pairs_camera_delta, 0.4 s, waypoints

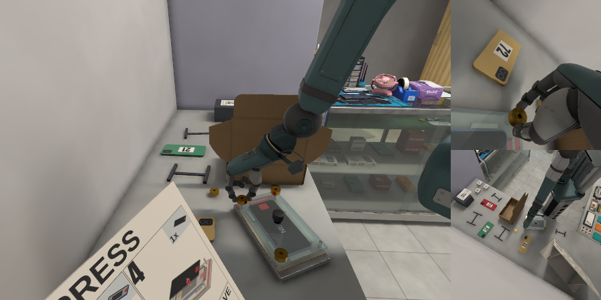R 41 115 614, -1 87 49, -98 -10 17, 8, tips 9 31 124, 20 63 126, 7 45 70. Base. Camera 452, 1 -87 -49

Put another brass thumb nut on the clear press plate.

position x=+1 y=+0 z=+0 rotation rx=+0.0 ry=+0.0 rz=+0.0 grip=+3 thumb thumb_x=+6 thumb_y=-4 thumb_z=+0 index index_x=-5 index_y=+3 index_z=+0 middle middle_x=+0 middle_y=+0 middle_z=-1
